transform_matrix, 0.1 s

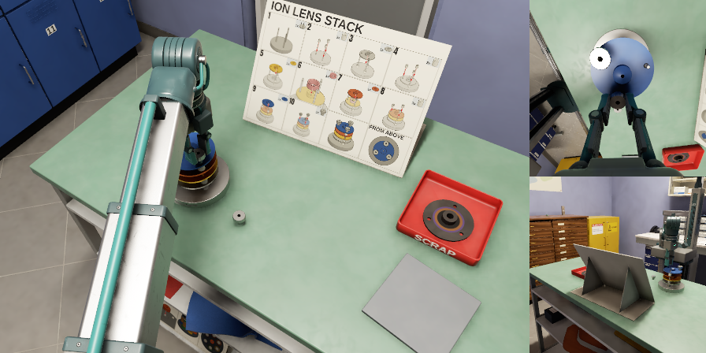R 706 351 145, 0 0 -100, 99 -15 0, 24. Camera 273 -124 845, 50 36 -78, 55 -83 -3
matrix: 0.153 0.988 0.000 0.706 0.988 -0.153 0.001 0.351 0.001 0.000 -1.000 0.145; gripper: 0.024

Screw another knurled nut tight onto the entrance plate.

matrix: 0.729 0.685 0.001 0.705 0.685 -0.729 0.001 0.351 0.001 0.000 -1.000 0.145; gripper: 0.021
